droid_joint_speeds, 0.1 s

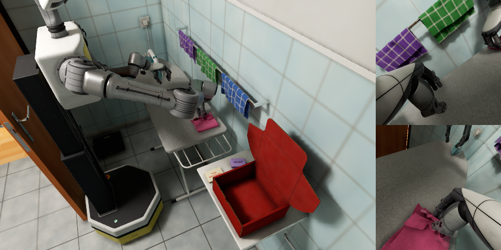R joints 64 43 -86 90 89 -46 -35, 618 -129 55, 0 -21 -98, 1 98 -21, 11, tips 16 36 135, 25 64 135, 6 64 135, -11 64 131. L joints 5 31 -40 131 -10 -80 51, 507 192 140, 21 0 -98, -98 0 -21, 39, tips 14 -23 134, 25 -78 135, 6 -79 135, -11 -79 131. Torso joints 896. Base. Camera 183 -1079 999, 24 67 -70, 92 -39 -6

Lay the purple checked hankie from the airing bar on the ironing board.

[-0.02, -0.01, 0.03, 0.04, -0.02, 0.04, 0.02, 0.87, 0.006, 0.019, -0.006, 0.000, -0.016, 0.000, 0.000, -0.018, 0.001, 0.000, -0.018, 0.000, 0.00, 0.00, 0.00, 0.00, 0.00, 0.00, 0.00, 0.63, 0.000, 0.000, 0.000, 0.000, 0.000, 0.000, 0.000, 0.000, 0.000, 0.000, 0.000, 0.000, 0.000, 0.000, 0.000, 0.00]
